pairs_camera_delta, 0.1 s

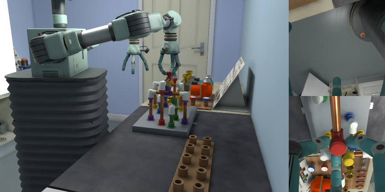R 122 -114 1223, 0 97 24, -62 -19 76, 27, tips 0 -21 145, 19 13 146, -19 8 146. L -58 -155 1496, 0 97 25, -7 25 -97, 142, tips 0 82 147, 71 -41 147, -71 -41 147. Base. Camera 441, 0 -97 -25

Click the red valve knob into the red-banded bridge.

R: position x=+0 y=-17 z=-4 rotation rx=-0.1 ry=+0.0 rz=+0.0 grip=+14 thumb thumb_x=+0 thumb_y=-7 thumb_z=+1 index index_x=+6 index_y=+2 index_z=+1 middle middle_x=-8 middle_y=+6 middle_z=+0 | L: position x=+0 y=+0 z=+0 | base forward=+0 left=+0 turn_left=+0.0
